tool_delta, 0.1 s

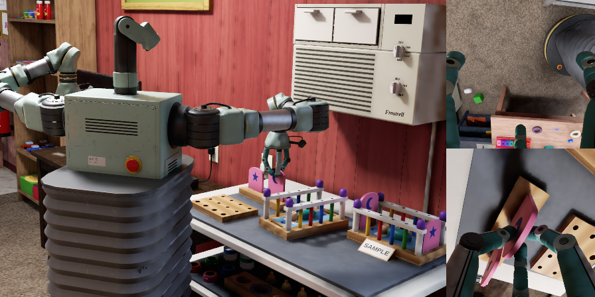R 202 532 1946, 0 100 0, -83 0 -55, 13, tips 0 -15 147, 11 7 147, -14 8 147. L -530 381 1969, 0 100 0, 97 0 -26, 142, tips 0 82 147, 71 -41 147, -71 -41 147. Base. Camera 669, 1 23 97, 100 -2 0

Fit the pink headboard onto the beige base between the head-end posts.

R500500494500500500487t500521488i480488484m522487485 L500500500500500500500 B500500500
